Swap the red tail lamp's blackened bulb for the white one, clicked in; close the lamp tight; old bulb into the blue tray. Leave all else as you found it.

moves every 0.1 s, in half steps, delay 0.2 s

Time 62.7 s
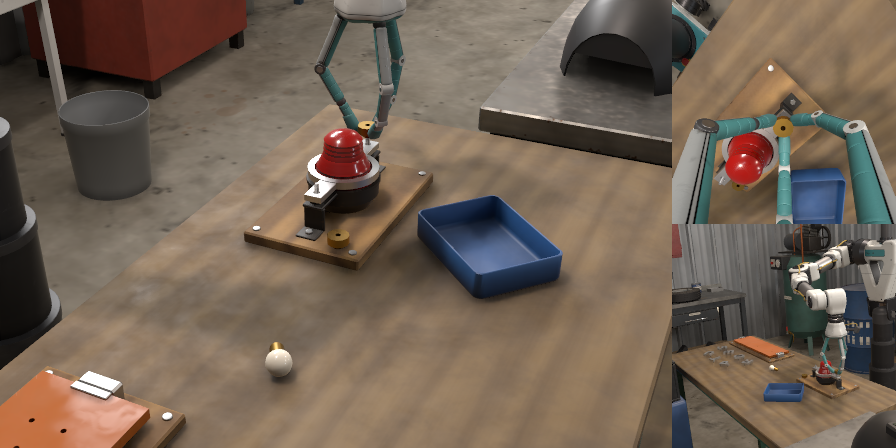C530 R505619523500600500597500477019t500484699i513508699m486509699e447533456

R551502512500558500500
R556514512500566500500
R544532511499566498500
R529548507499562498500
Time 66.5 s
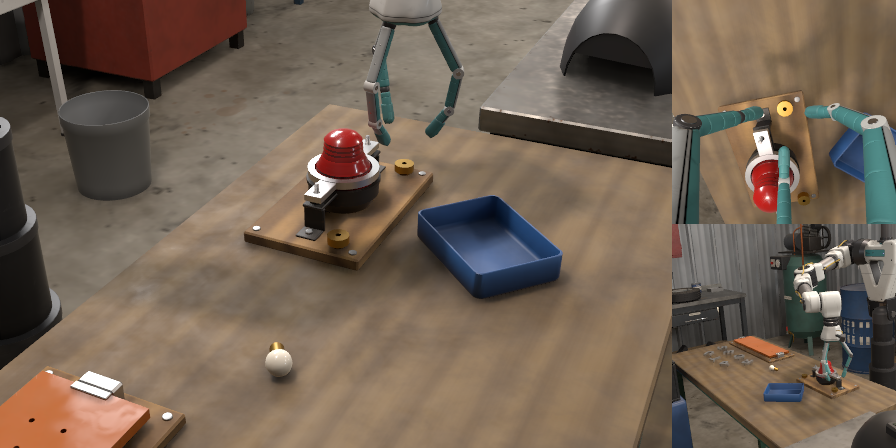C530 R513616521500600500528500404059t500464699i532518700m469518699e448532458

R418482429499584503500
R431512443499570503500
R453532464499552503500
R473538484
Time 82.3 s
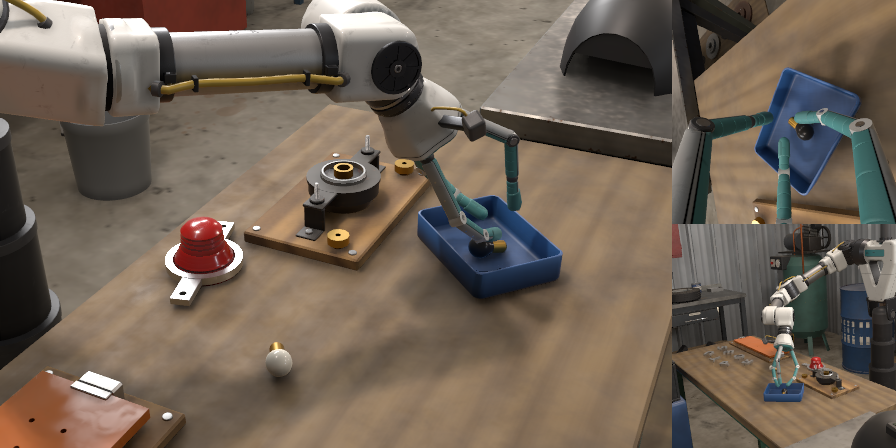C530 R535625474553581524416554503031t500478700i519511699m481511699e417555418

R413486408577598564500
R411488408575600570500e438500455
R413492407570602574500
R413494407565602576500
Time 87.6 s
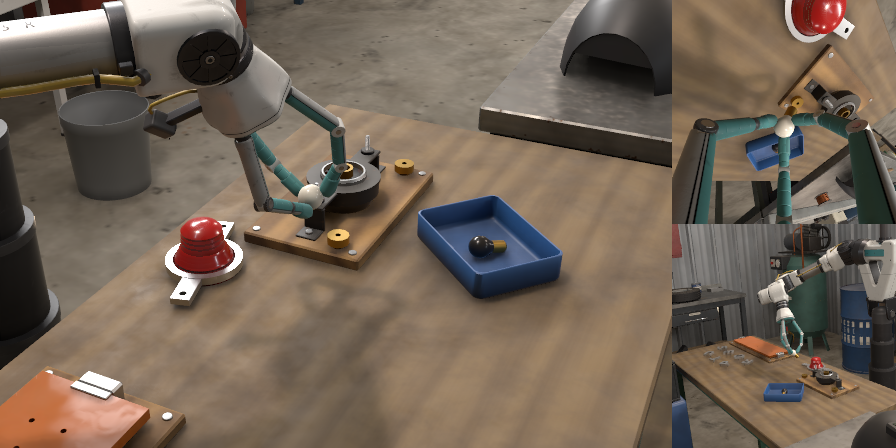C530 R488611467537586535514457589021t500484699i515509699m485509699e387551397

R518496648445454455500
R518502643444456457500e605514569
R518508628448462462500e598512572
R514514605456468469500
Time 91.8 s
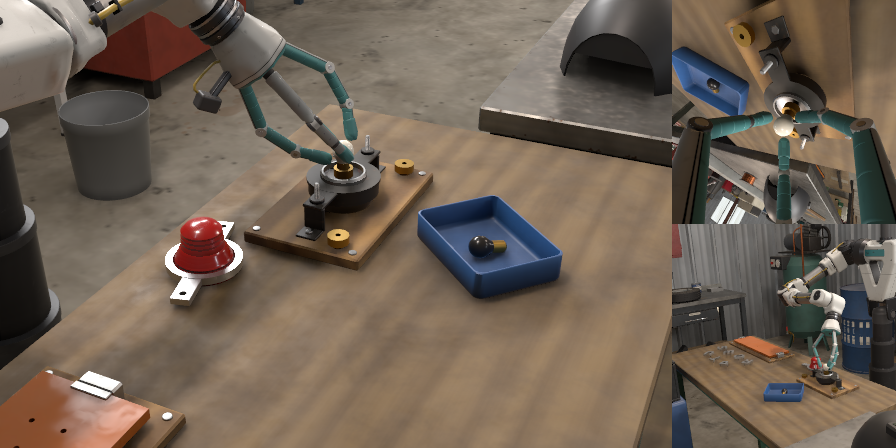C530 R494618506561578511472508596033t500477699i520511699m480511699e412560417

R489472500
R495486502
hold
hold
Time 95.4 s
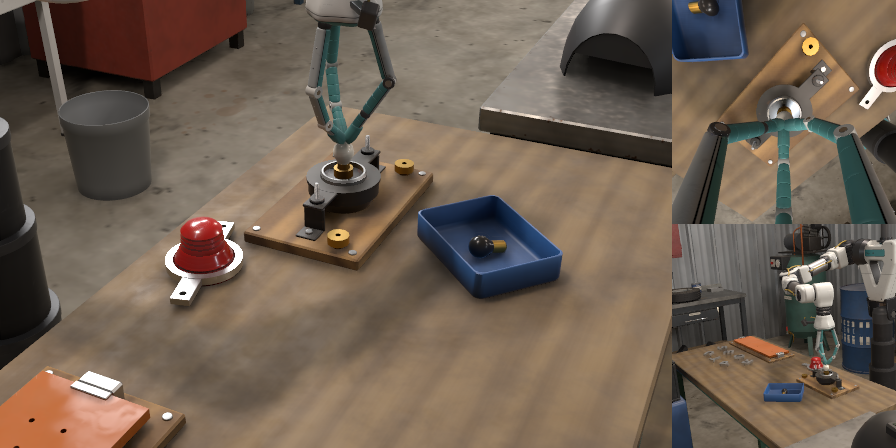C530 R496614506500600500402500520000t500495699i504503699m494503699e440537438

Rt500511496i487491494m513493494
Rt500512495i485490493m515492493
Rt500513494i484489492m516491492
Rt500514494i483488492m517490492
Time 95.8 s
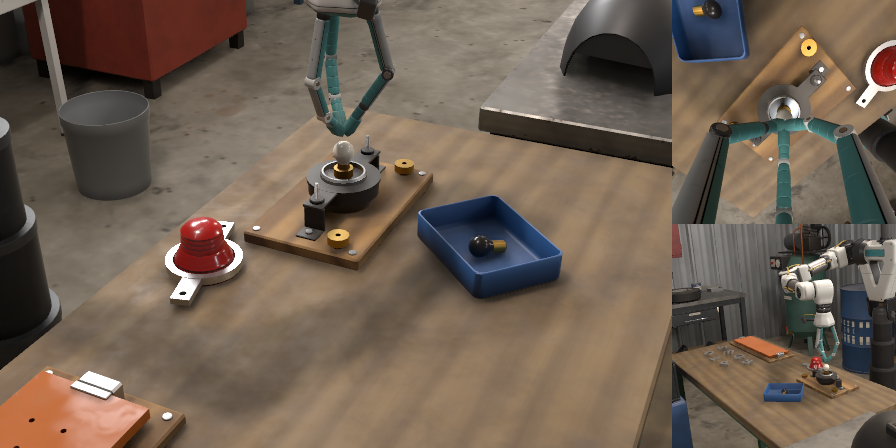C530 R496612506500600500402500520000t500496699i503504699m495503699e440536438

R499498503t500507498i492494497m508495497
R489494494500496500500t500502499i496496498m504498498
R469490479500490500500t500488500i509504500m492505500
R444486457500482500500t500473500i523512500m479513500
R420488437500474500500t500470500i527515500m475515500
R402490423500468500500i519511500m482510500
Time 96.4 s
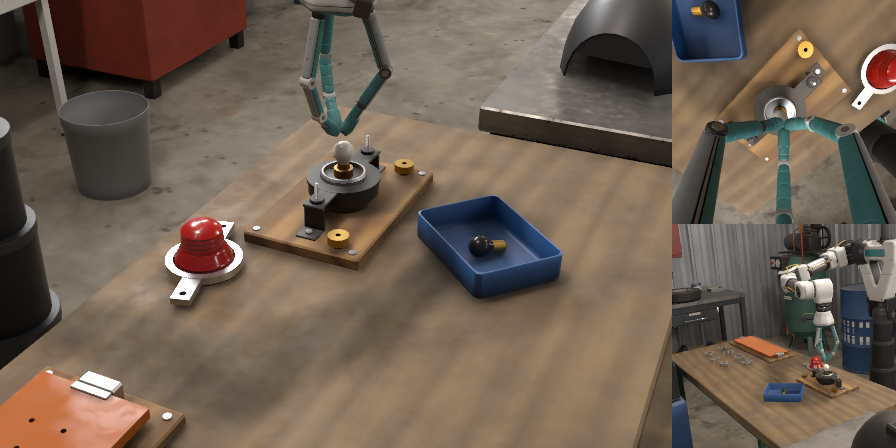C530 R491611502500600500401500514033t500475700i519511700m480512700e437536433

R391496417500466500500t500494500i508504500m493504500
R387502414500466500500t500499500
R387508413499466503500
R391520417499466503500
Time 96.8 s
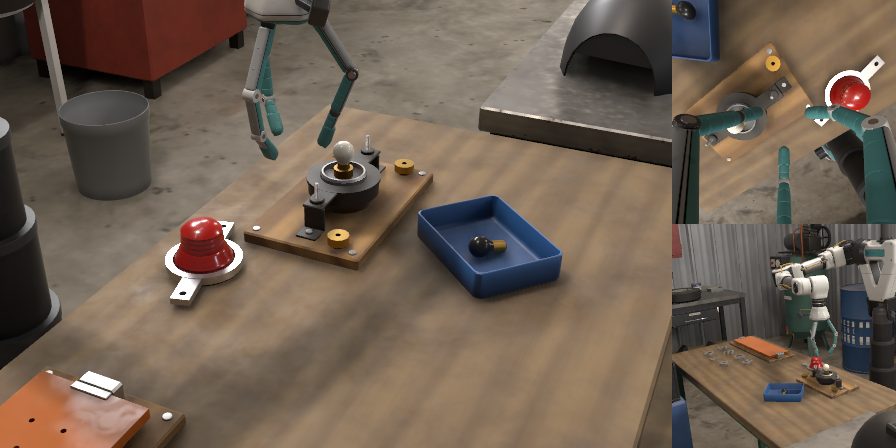C530 R474611488501600500400501496060t500464699i531518699m469518700e426535417

R398536423499466503500
R419548440499470503500
R445556461498478501500
R470550481500486500500e468510482
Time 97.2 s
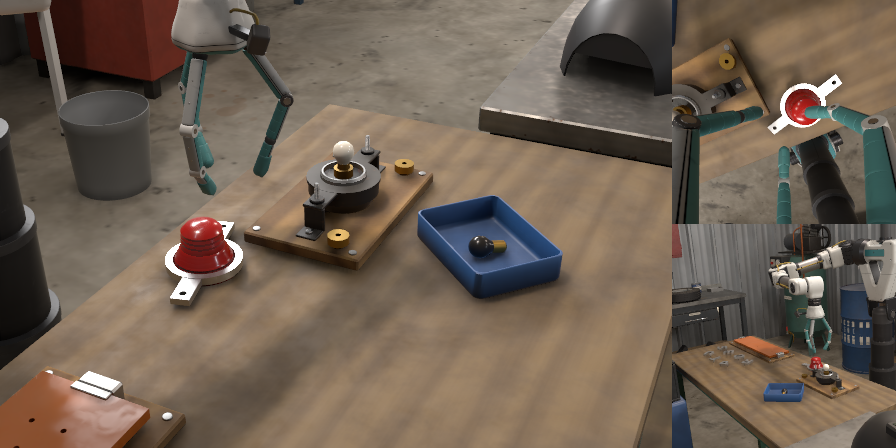C530 R459616476500600500402500478060t500463699i531518699m469518700e411536404

R487534495e483508492
hold
hold
hold
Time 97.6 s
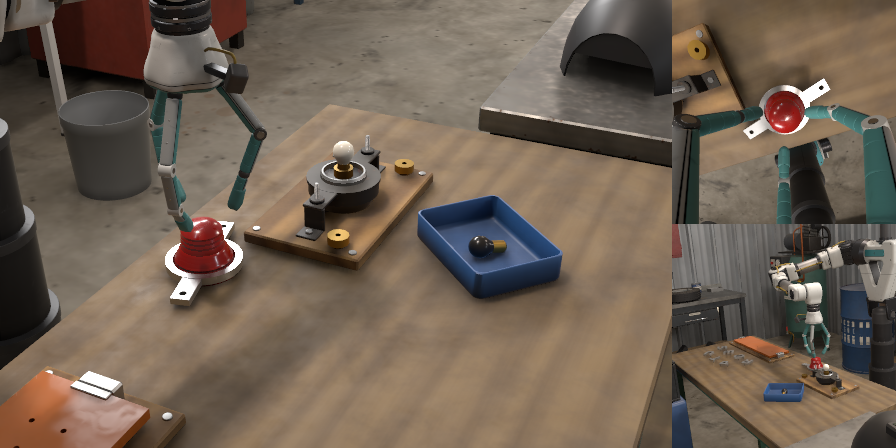C530 R457622474500600500404500474060t500463699i531518699m469518700e407538402

hold
R498512501
R498524501498502501500
R496534502
R497534503
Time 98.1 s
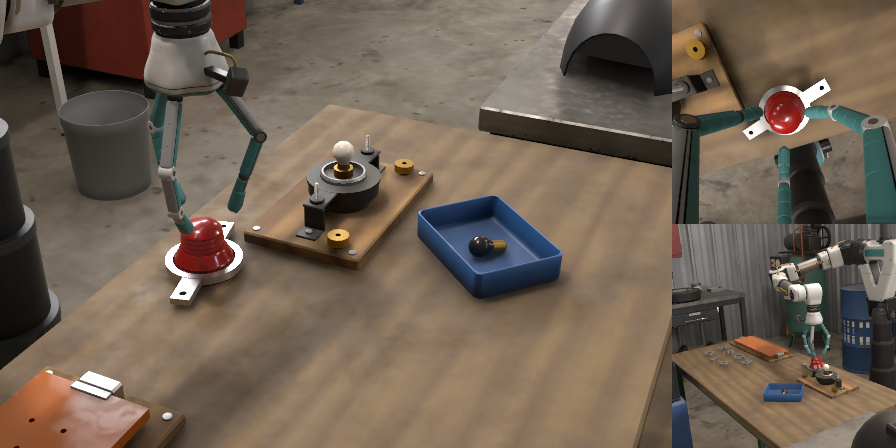C530 R457623474500600500404500474060t500463699i531518699m469518700e407539402

R499530503
R499522503
R499514503
hold
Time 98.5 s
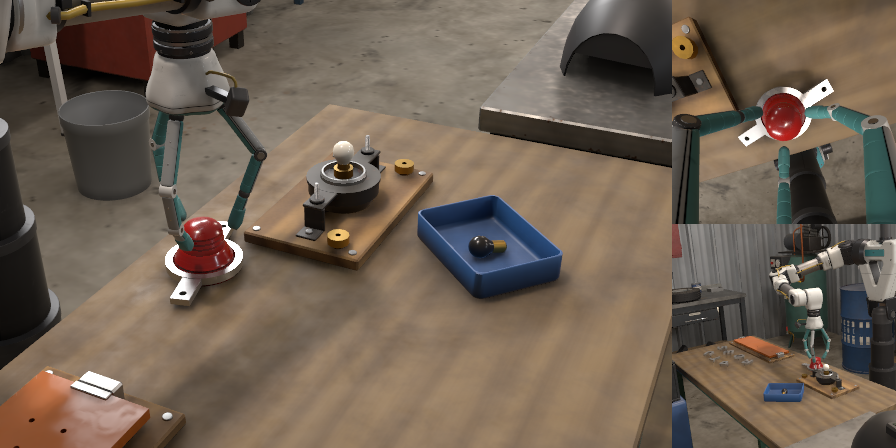C530 R457628474500600500403500475060t500463699i531518699m469518700e407541403

hold
hold
hold
Rt500505500i495497500m505497500
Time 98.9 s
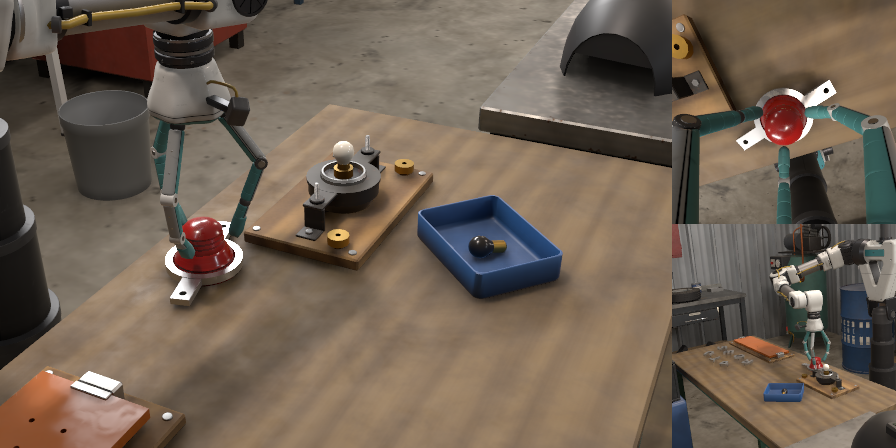C530 R456630474500600500403500475060t500463699i531518699m469518700e407542403

Rt500511500i490494500m510494500
Rt500512500i490494500m510494500
Rt500504499i495497499m506497499
Rt500509497i488493496m512493496
Rt500515495i480488493m520488493
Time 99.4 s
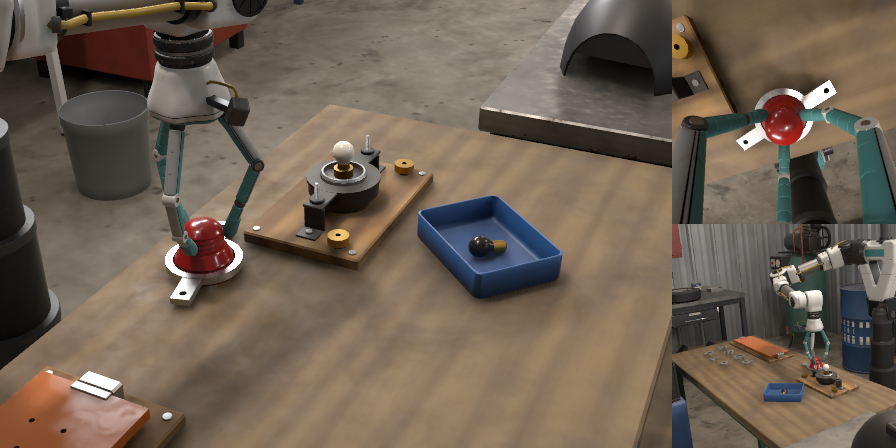C530 R457630474500600500403500475045t500471700i525515700m475514700e407542403

R499490503t500516496i480488493m520488493
R499474503t500515496
R502452505500502500500
R506432508500506500500
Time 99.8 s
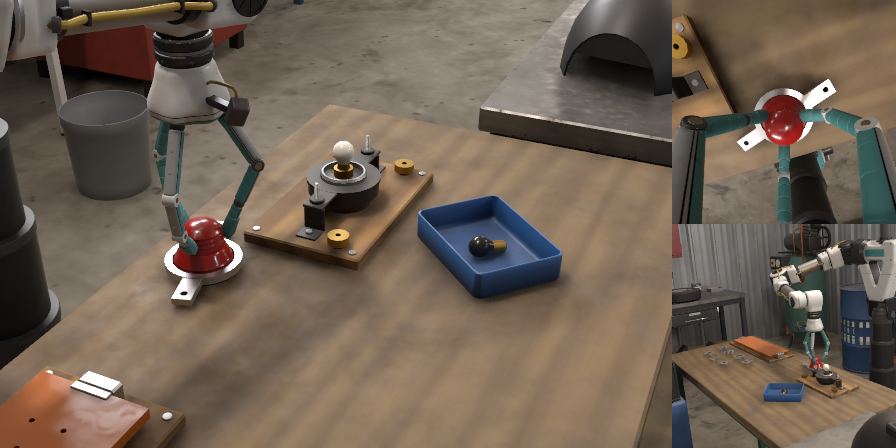C530 R456629474500600500403500475042t500472699i524514699m477514699e407541403

R522414521500508500500
R542402536500512500500
R565404557500514500500
R585414572500516500500
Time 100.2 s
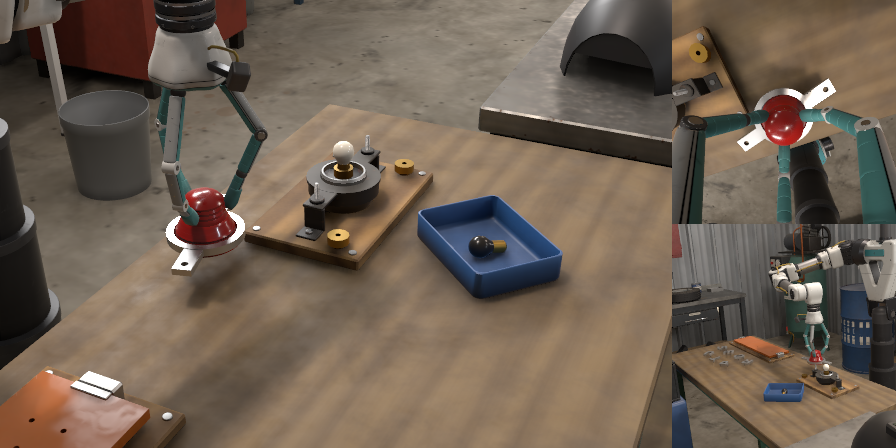C530 R461615477500600500402500479042t500472699i524514699m477514699e410537404

R597430584500516500500
R605448589500518500500
R610464593500518500500
R610478593500516500500
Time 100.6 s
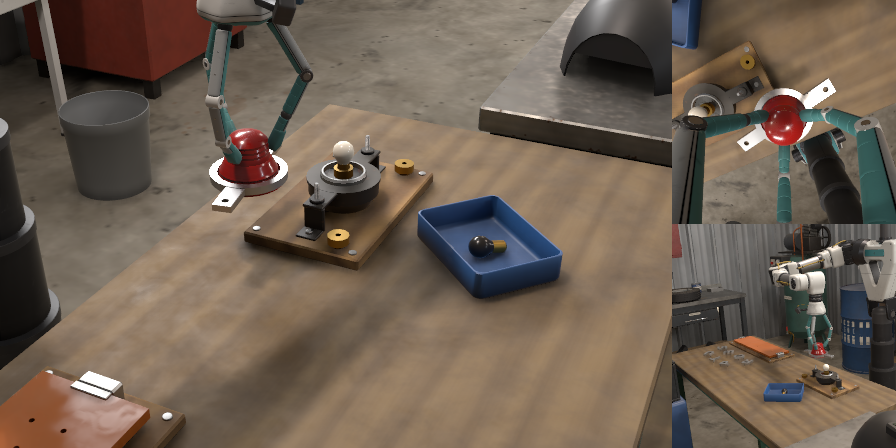C530 R474605488500600500401500487042t500472699i524514699m477514699e425533415

R603492588499516498500
R590504578499514498500
R565516558
R540526537501506497500
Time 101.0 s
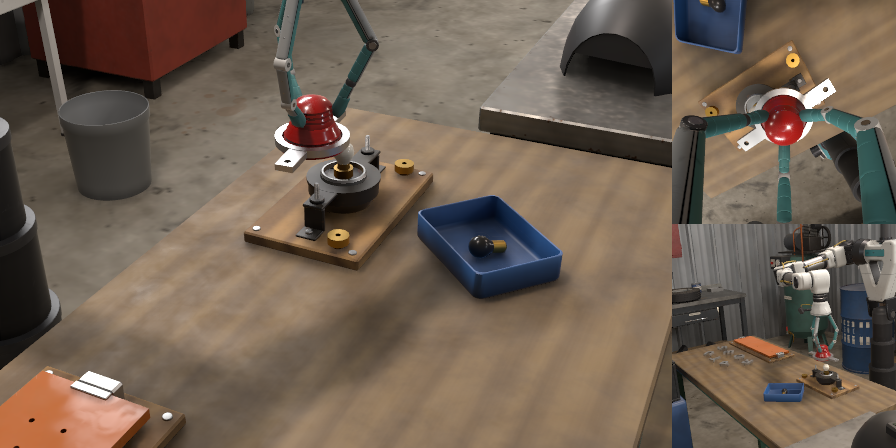C530 R491604502499600500400499496042t500472699i524514699m477514699e437532432

R519532518
R505534506
R500528504
R497518503
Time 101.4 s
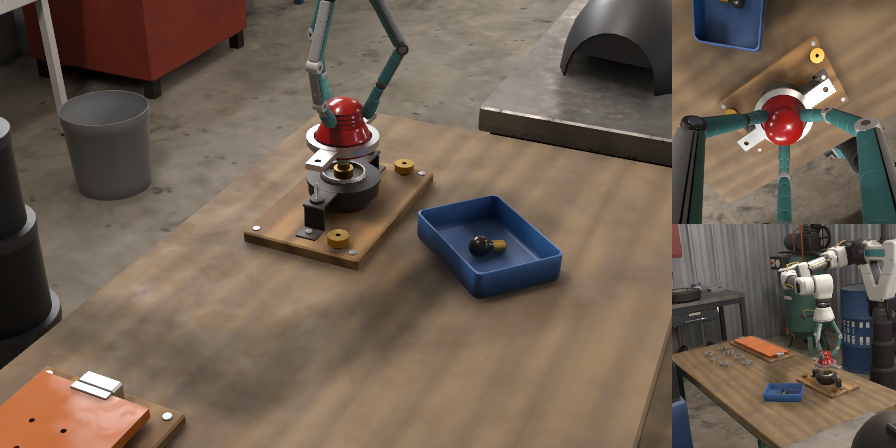C530 R496609506499600500400499499042t500472699i524514699m477514699e440534437

hold
R499500503
hold
hold
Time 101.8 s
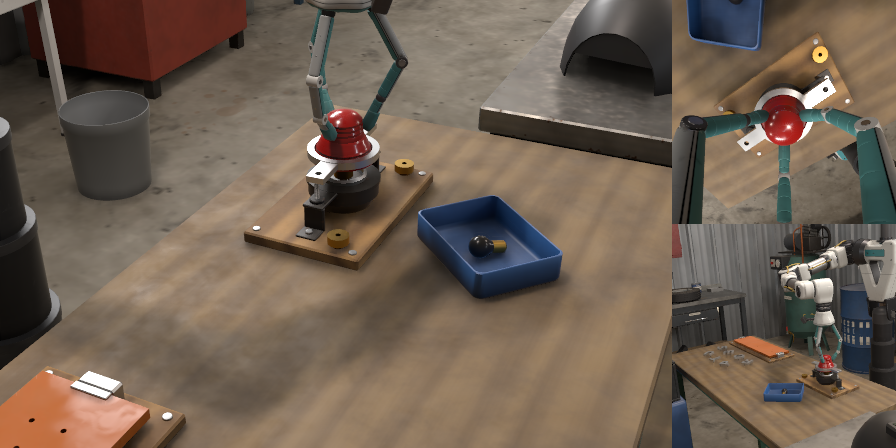C530 R496611506500600500400500499042t500472699i524514699m477514699e440535437

R499498503500504500500
R501500502500506500500
R501502502500506500500
R499502503
R499504503
R499506503
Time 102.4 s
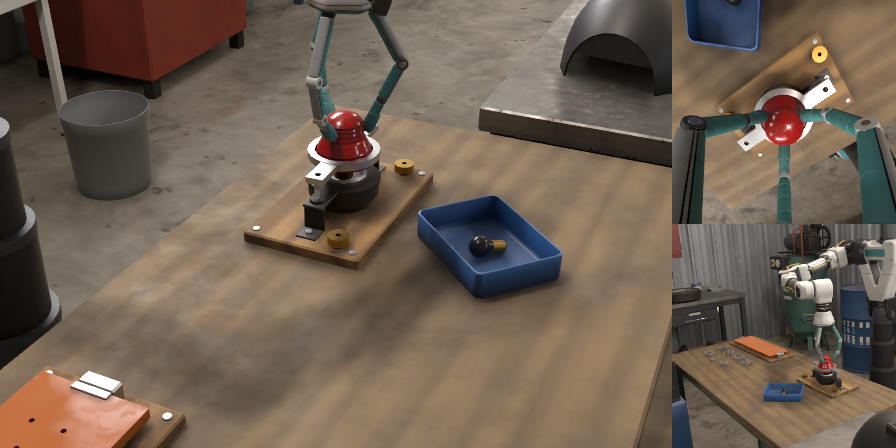C530 R497612506500600500400500502042t500472699i524514699m477514699e440536438

R499508503
R499508503
hold
hold
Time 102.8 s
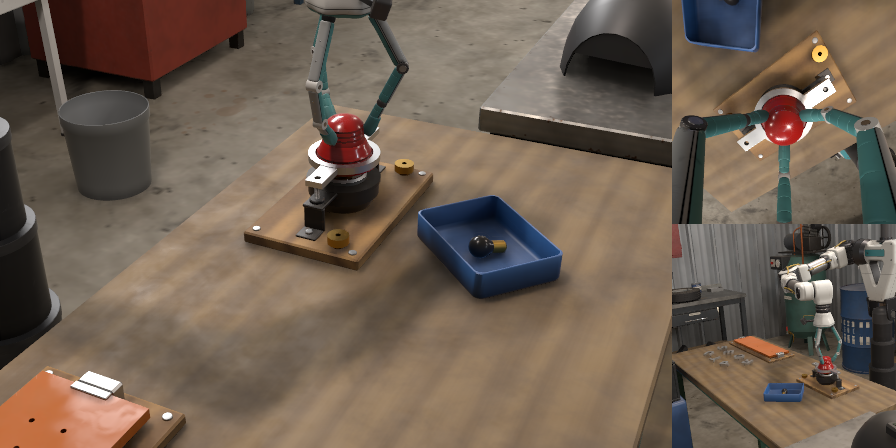C530 R497613506500600500400500502042t500472699i524514699m477514699e440536438

hold
hold
R497502503
R497508503
R497512503
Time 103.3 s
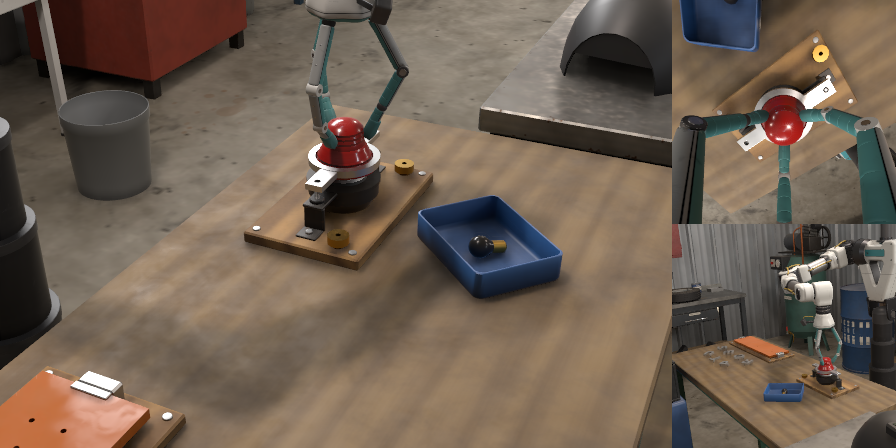C530 R497614506500600500400500502042t500472699i524514699m477514699e440537438

R499514503
R499512503
R498510501
R498506501
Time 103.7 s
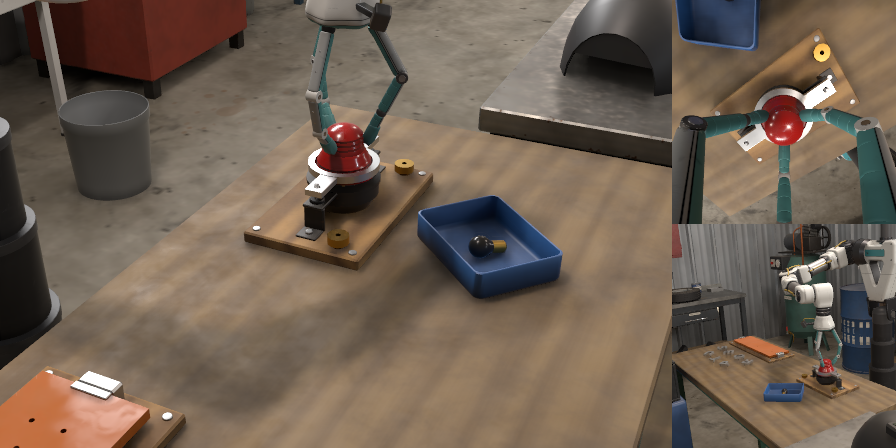C530 R496617506500600500400500502042t500472699i524514699m477514699e439538438

Rt500513497i480489493m519487493
R499500503
hold
hold
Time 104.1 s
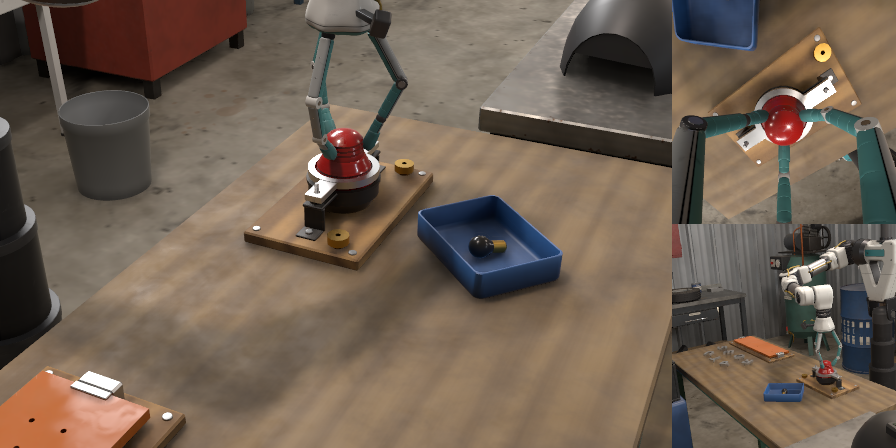C530 R496617506500600500400500502042t500472699i524514699m476513699e439538438

hold
Rt500507498i490495497m510494497
Rt500501500i500500501m500500501
Rt500499500i501500500m499500500
Rt500499500i501501500m499501500
Rt500498500i501501499m499501499
Rt500498500i502501500m498501500
Rt500497500i503501500m497501500
Ri503502500m496502500
Rt500498500i503501500
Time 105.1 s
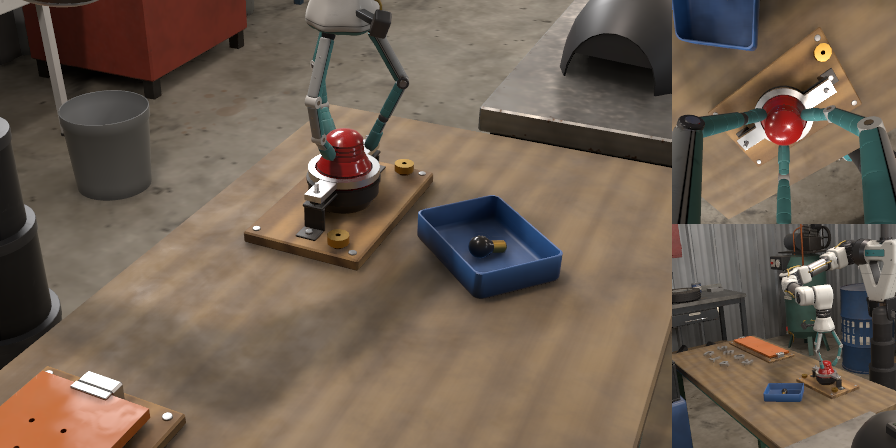C530 R496617506500600500400500502052t500467699i528516699m472516700e439538438

Ri502501500
R499490503
R499474503
R502460504500492500500
R506452508500474500500
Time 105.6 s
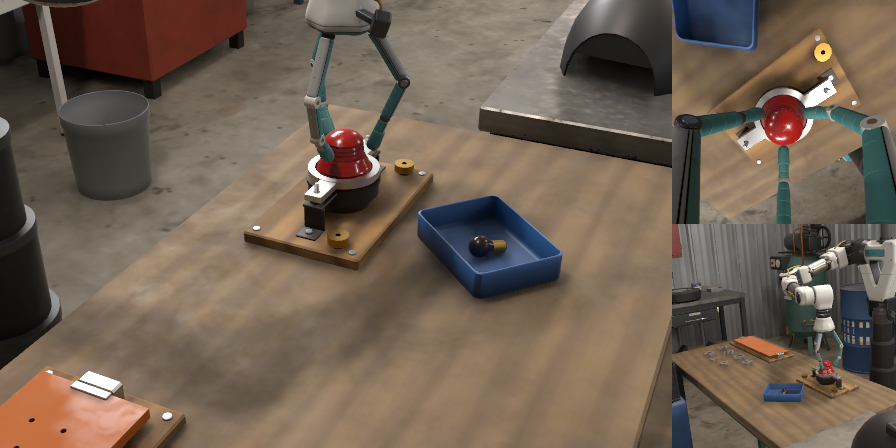C530 R496616506500600500400500502056t500466699i530517699m470517699e439538438

R515456519500444500500
R530468533499410498500
R540480541499384498500
R545494548500368500500
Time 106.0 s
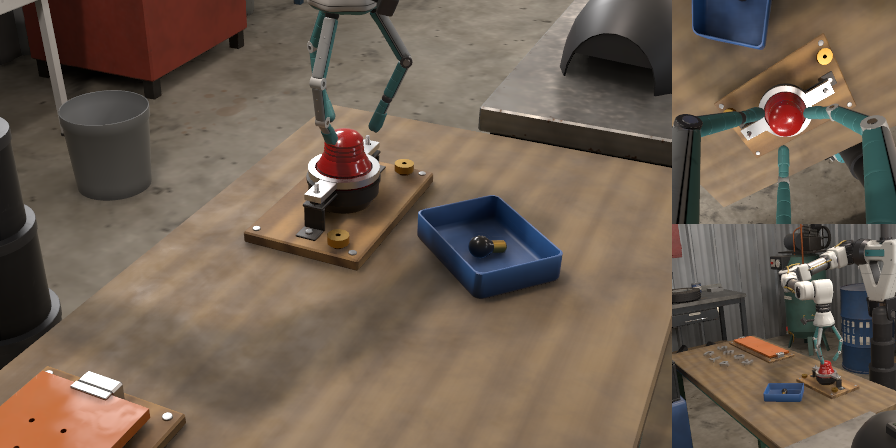C530 R498610507500600501401500484056t500466699i530517699m470517699e441534440

R550504548500362500500
R550512548499360498500
R547520547499360498500
R544530544499360498500
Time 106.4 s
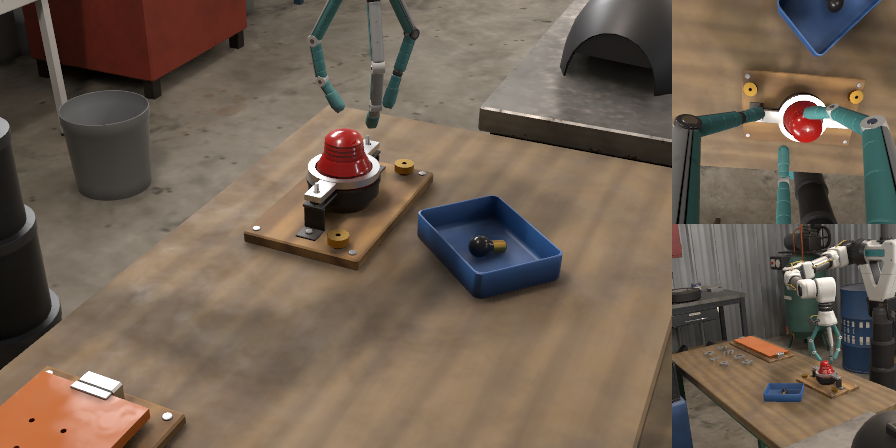C530 R506610515499600500443500418056t500466699i530517699m470517699e446531450

R540538541501360497500
R533548535502360499500
R528554529502360499500
R521560522499360498500
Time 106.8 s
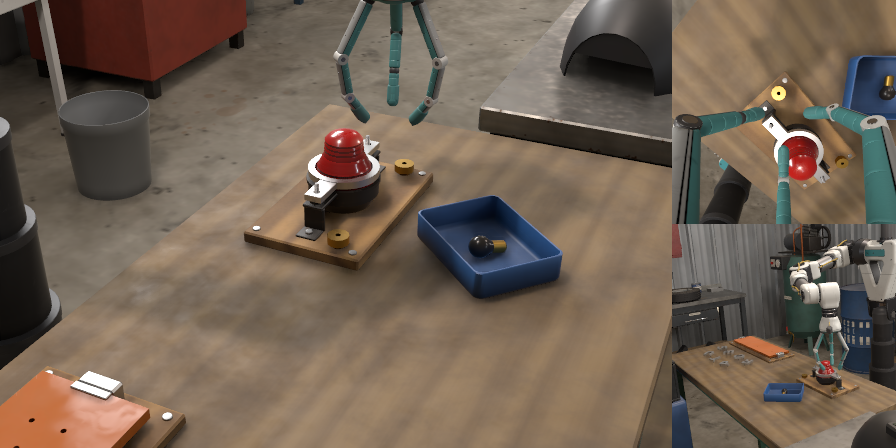C530 R513615522500600500516500401056t500466699i530517699m470517699e449532461

R514560516501376497500
R507560510499406498500
R502548505499440498500
R499528503499468498500
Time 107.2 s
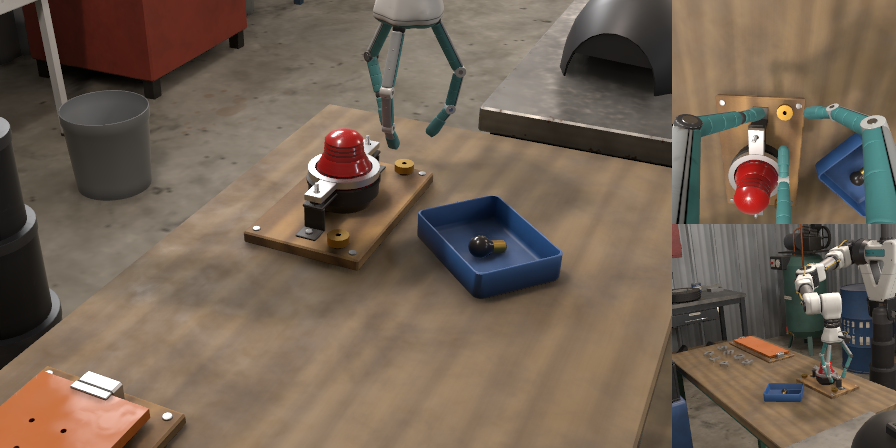C530 R516625524500600500576500434056t500466699i530517699m470517699e449536468

hold
hold
hold
R499498503
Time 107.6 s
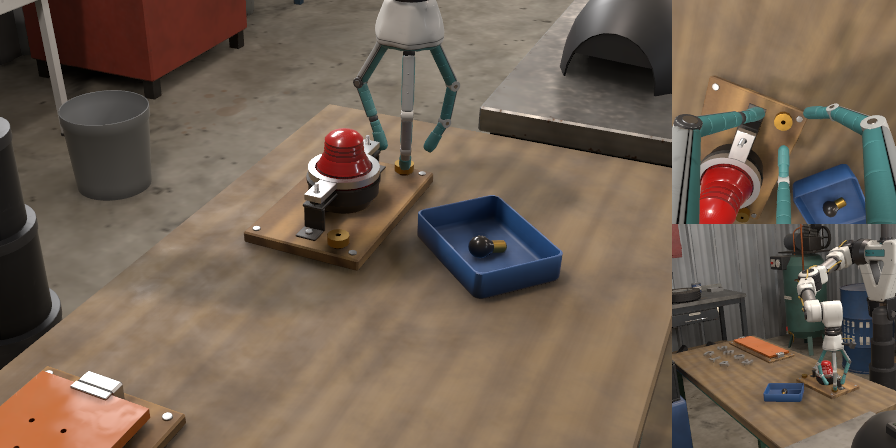C530 R516629525500600500584500446056t500466699i530517699m470517699e449538469

R499500503t500502500i498499500m502499500
R498504501t500507500i493496500m507496500
R498512501t500500501i499499500m502499500
R498516501t500505500i493496499m508496499
R498518501t500501500i499499500m502499500
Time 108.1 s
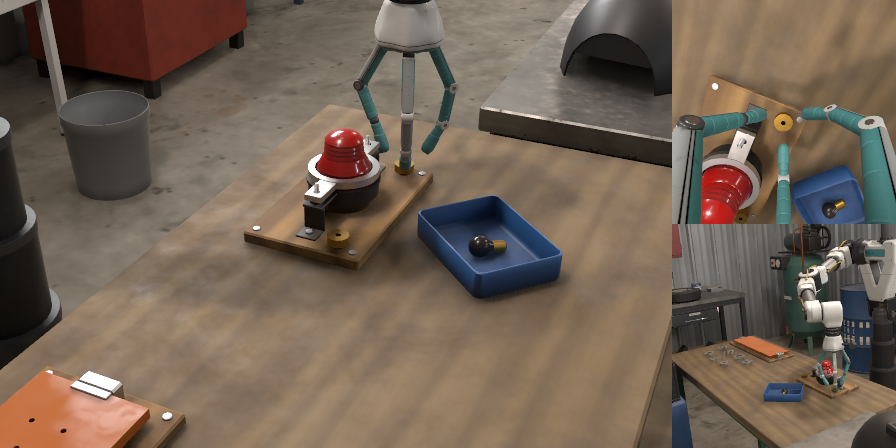C530 R516630524500600500584500446046t500470699i526515699m474514699e449538469

R499516503t500505500i497498500m504498500
R499516503t500504501i497499501m502499501
Rt500504500
Rt500505498i493496498m508496498
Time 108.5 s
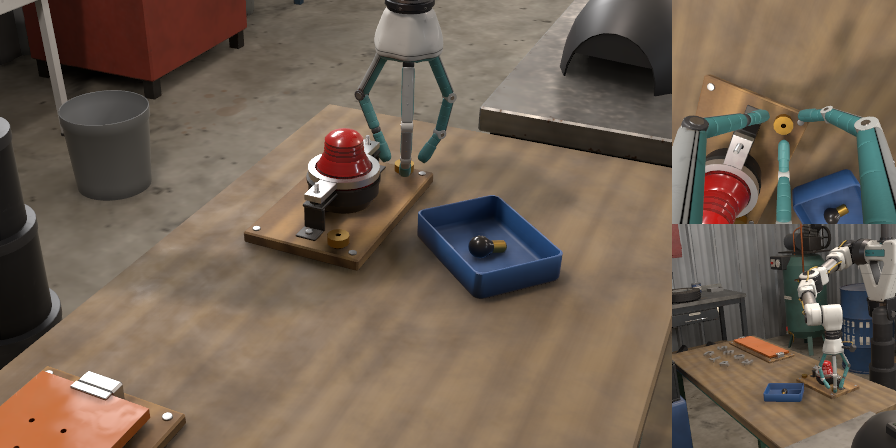C530 R517633524500600500584500446037t500475700i522513699m478512700e448540470

Rt500501500i499499500m501500500
hold
hold
hold
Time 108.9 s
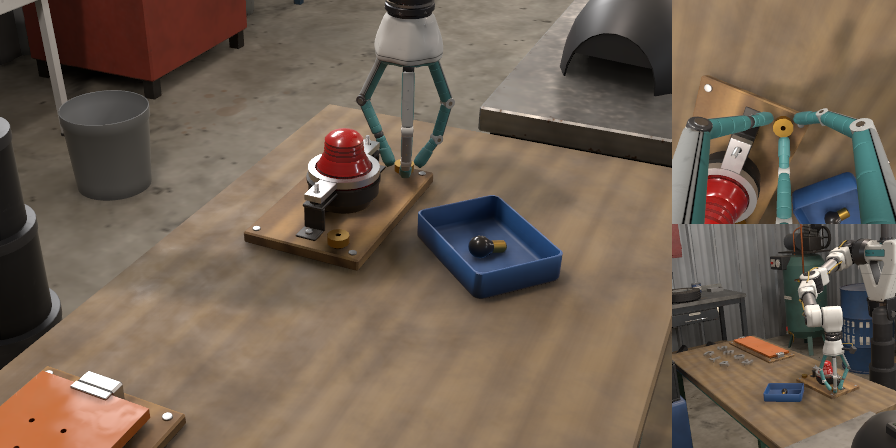C530 R517634524500600500584500446032t500477699i519511699m481511699e448540470

Rt500506500i496498500m505497500
hold
Rt500506500i496498500m505497500
Rt500505500i496498500m504497500
R498498501t500501499i496498500m501499499
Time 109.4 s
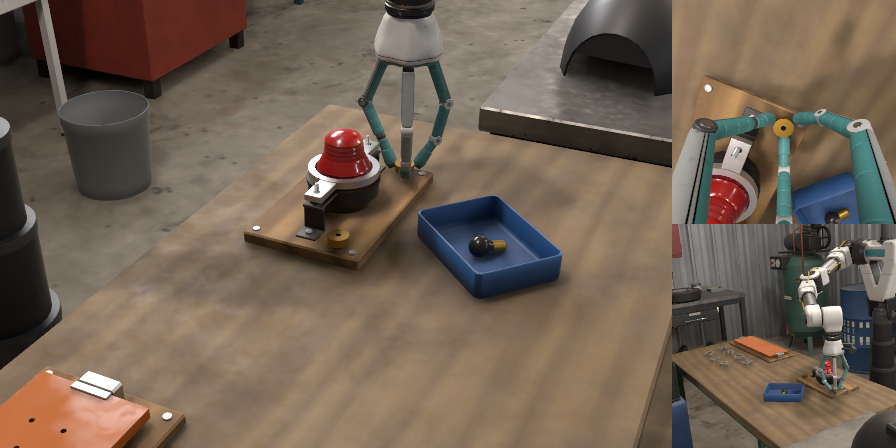C530 R517634525500600500584500446024t500482700i516509699m484509700e448540470

Rt500506498i493496498m508495497
Rt500513495i486492494m516490493
hold
R497492503500498500500t500511496
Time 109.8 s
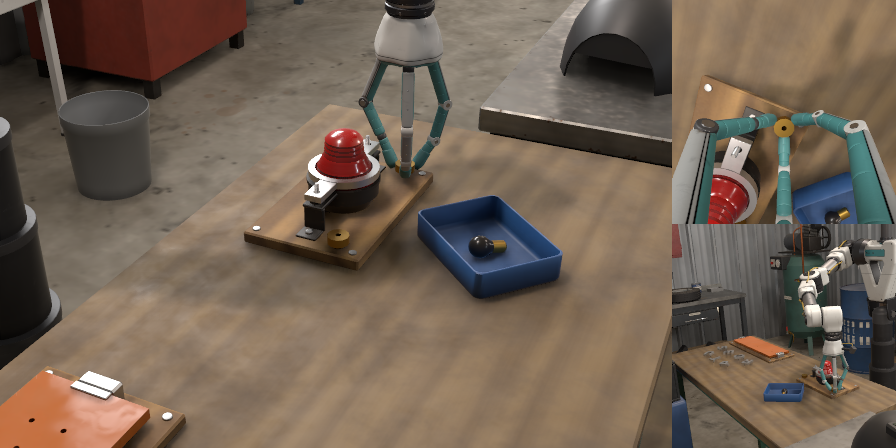C530 R517634524500600500584500446020t500484699i514508699m485509699e448540470

R497480503500496500500t500510497
R496462502500484500500
R494444501500464500500
R482428499500438500500
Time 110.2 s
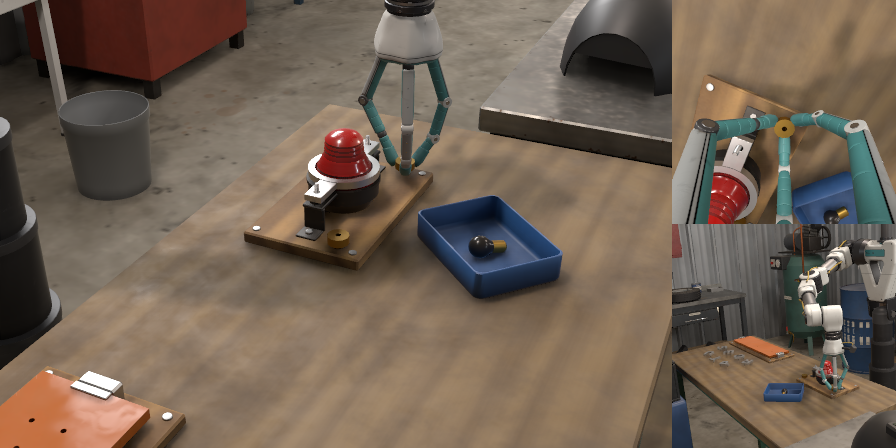C530 R516631524500600500586500450019t500485699i514508699m485509699e448539469

R463416497500416500500
R446424491499408503500
R435442492499414503500
R441472491499432503500t500511497i486493495m517489494
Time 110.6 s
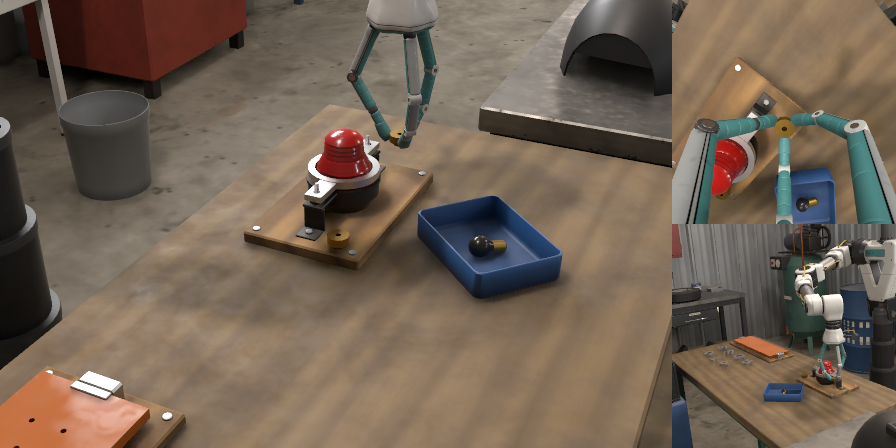C530 R512620524501600500599500485019t500485699i514508699m485509699e449533462

R456496495501454502500t500510497i487494495m515490494
R475508498500474500500
hold
hold
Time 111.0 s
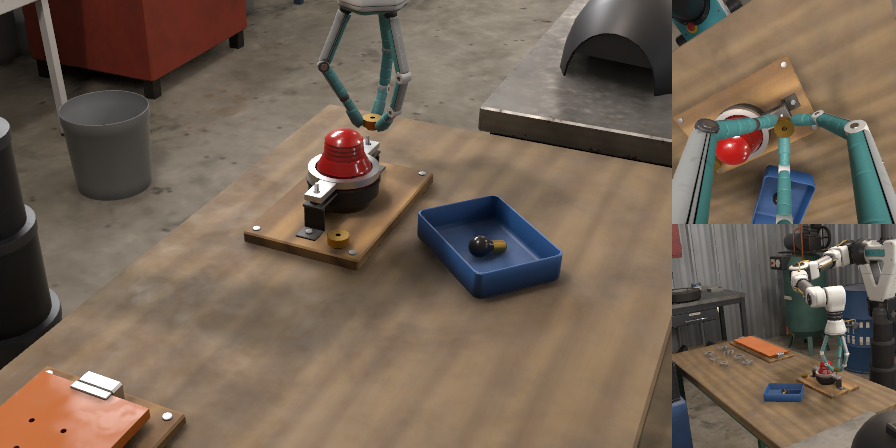C530 R504617522500600500599500516019t500484699i514508699m485509699e448531455

hold
hold
R500502504
R498504505
R498506505
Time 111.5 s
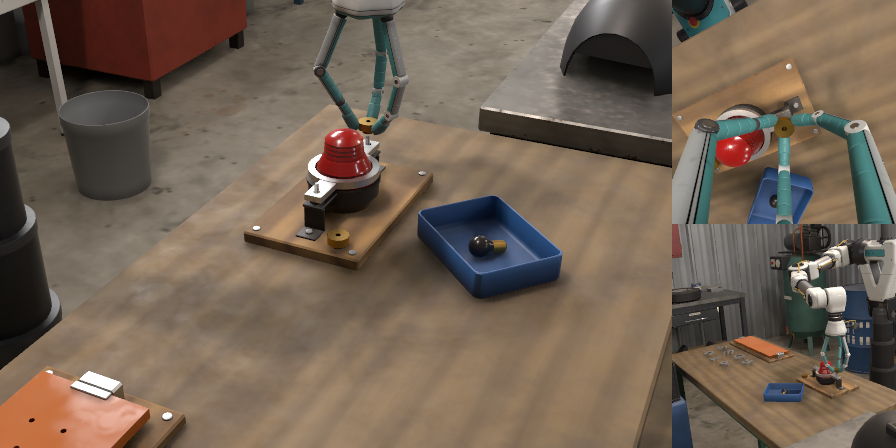C530 R504618522500600500598500518019t500484699i514508699m485509699e447531455

R497506503
R499508503
R499508503
hold
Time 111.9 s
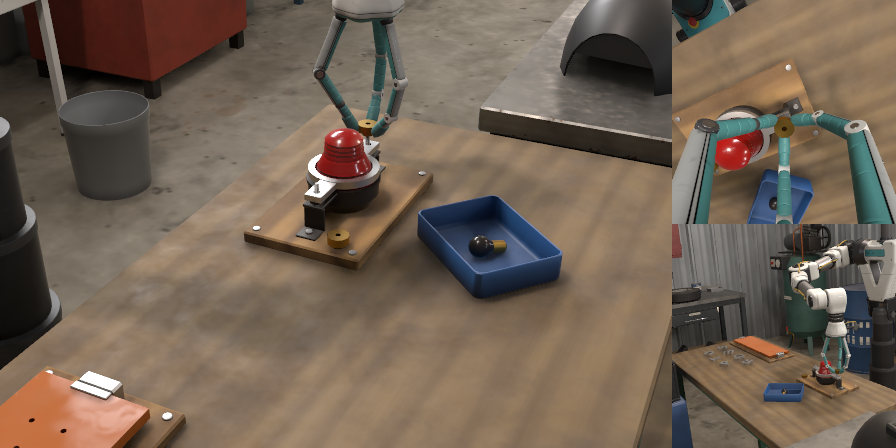C530 R504619523500600500598500518019t500484699i514508699m485509699e447532455

hold
hold
Ri486495495m516490494
hold
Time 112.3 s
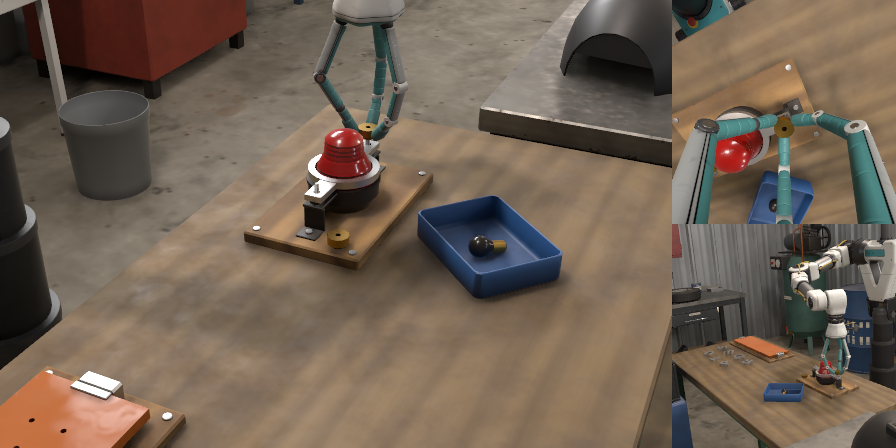C530 R504620523500600500598500518019t500484699i513508699m485509699e447532455

hold
R499502503500504500500
R499504503500510500500
R499506503500522500500
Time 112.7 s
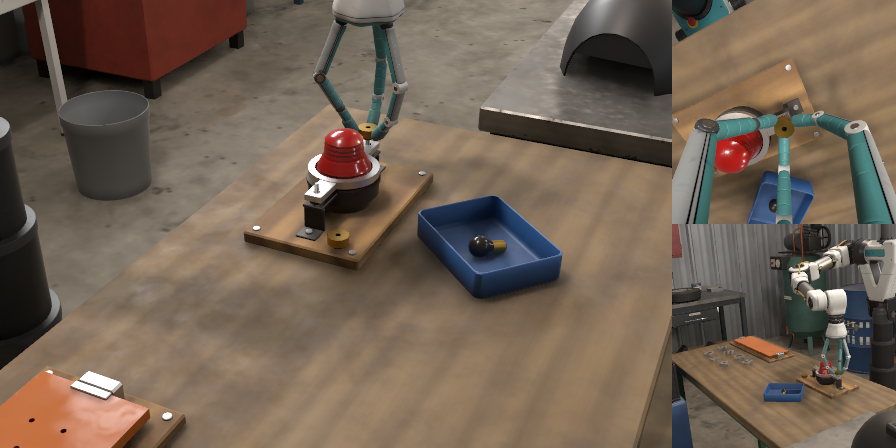C530 R504621523500600500599500517019t500485699i513509699m485509699e447533455

R499506503500540500500
R498504501500574500500
R499500503498608501500
R499498503498632501500i487494495
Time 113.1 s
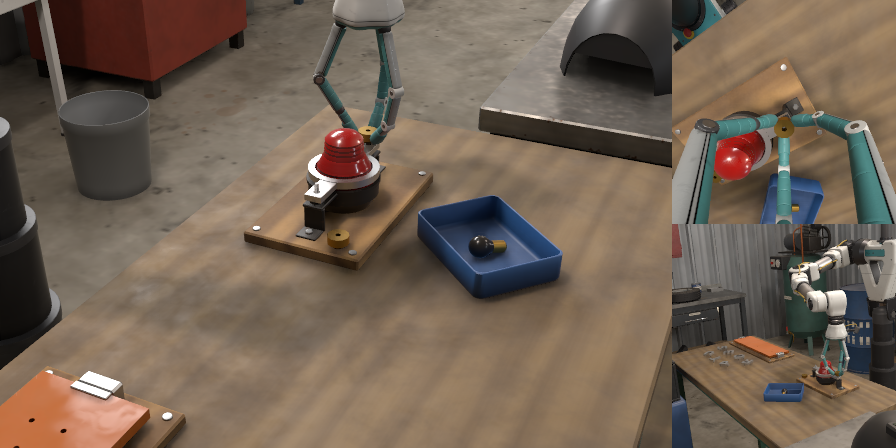C530 R504622523500600500600500490019t500485699i513508699m485509699e447534456

R499498503496644502500
R499498503494648501500t499509497e500514515
R499498503491650500500i486495495
R499500503490650498500
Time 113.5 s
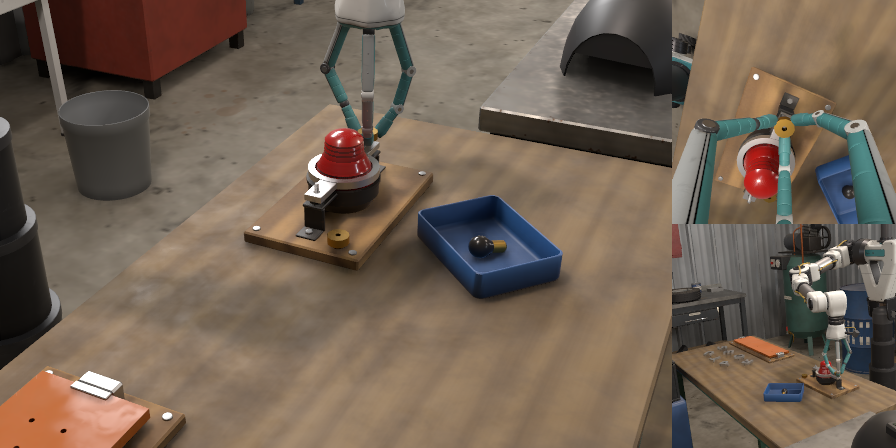C530 R504622523499600499564500423019t500484699i514508699m486509699e447535457

R499498503490650498500t499510497i484495495m516488493
R499498503491650495500i485495495m515489493
R499498503493650494500i484495495m516488493
R498498501495650494500t499512496i482494493m518487492
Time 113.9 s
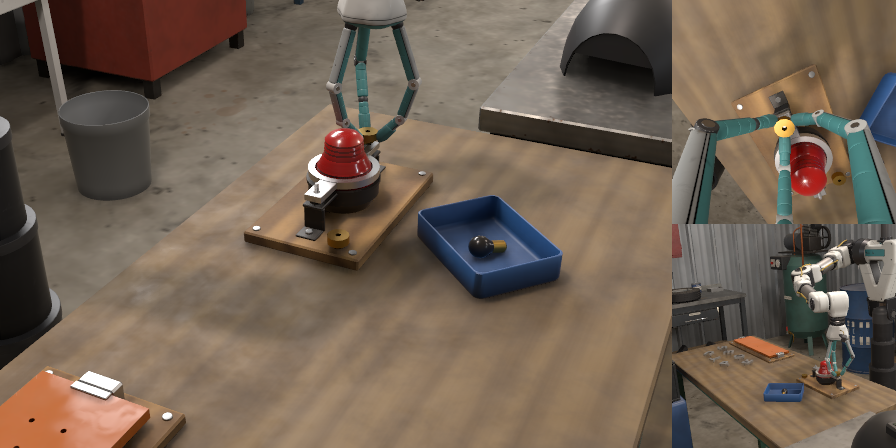C530 R504622523497600495497495400019t500484699i514508699m486509699e448536460

R496498502496650491500t500509497i485496495m515489493
R496498502496650491500t500510497i484495495m516488493
R497498503494650492500t500509497i485496495m515489493
R497498503495650494500t500511497m516488493
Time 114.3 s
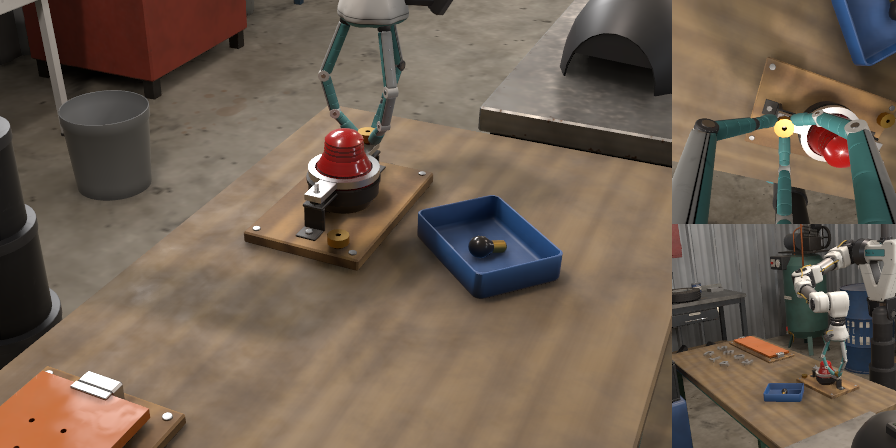C530 R504622523498600495418495443019t500484699i514508699m486509699e447537460

R497498503497650493500t500513496i482495493m518487492
R497498503496650491500t499514496i479493493m519486492
R497498503496650491500t499515495i478493492m520486491
R497498503494650492500e497520508
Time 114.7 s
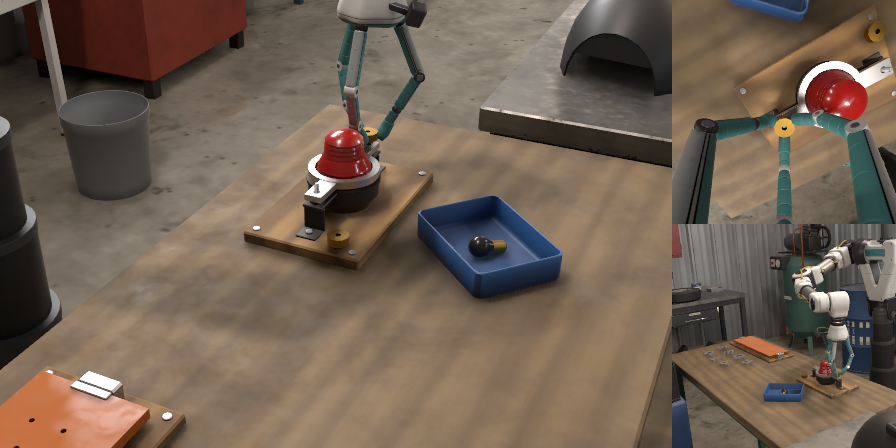C530 R504622522498600495401498511019t500484699i514508699m486508699e447539460

R499498503495650494500t500512497i482495494m517488493
R499498503497650493500t500511497i485496495m515489494
R499498503497650493500t500513496i482495494m517488493
R499498503496650491500t500510497i486497495m515489494
